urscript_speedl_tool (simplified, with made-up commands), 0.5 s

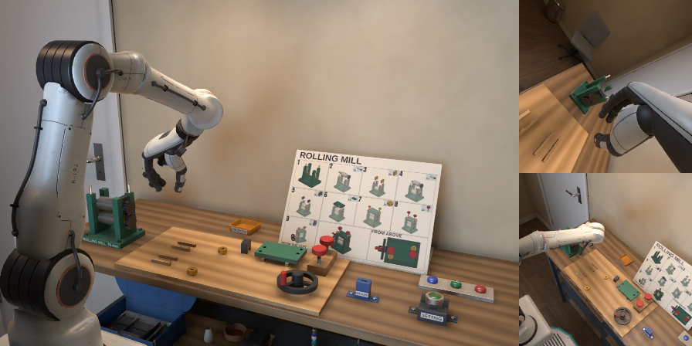R -260 417 1312, 5 93 37, -94 -8 33, 36, tips 21 38 177, 33 95 178, 9 95 178, -14 57 94, -31 55 84. Base. Camera 609, 0 28 96, 100 0 0

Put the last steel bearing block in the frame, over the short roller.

speedl(in_tool([0.005, -0.275, 0.060, 0.12, 0.30, -0.10]), a=5)
rq_move(188)
set_thumb([0.000, 0.000, 0.000])
set_index([0.000, 0.000, 0.000])
set_middle([0.000, 0.000, 0.000])
set_ring([0.000, 0.000, 0.000])
set_little([0.000, 0.000, 0.000])
set_base([0.000, 0.000, 0.000])
